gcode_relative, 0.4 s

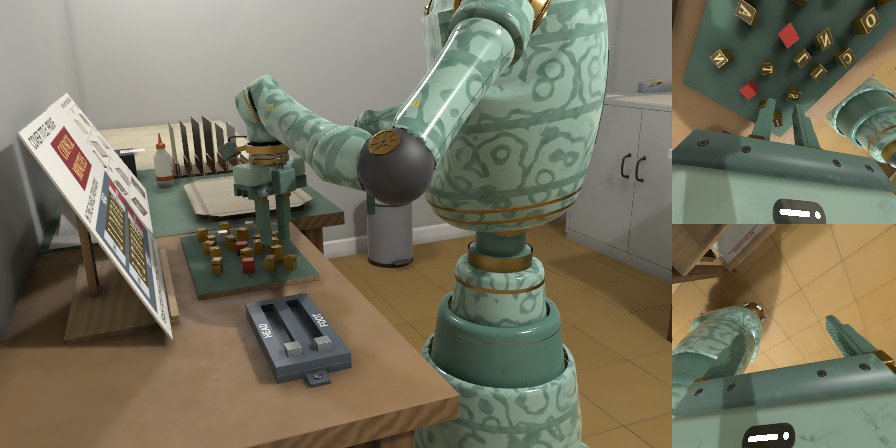R 250 -443 745, 0 1 -100, -1 -100 -1, 110. L 417 217 880, 0 1 -100, -71 -71 0, 26. Base. Camera 270 1151 1181, 5 -95 -29, -100 -3 -5

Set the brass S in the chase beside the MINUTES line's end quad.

T2 G91 G1 X5.5 Y-16.9 Z-3.8 A-0.1 B-0.2 C1.7 S25.8
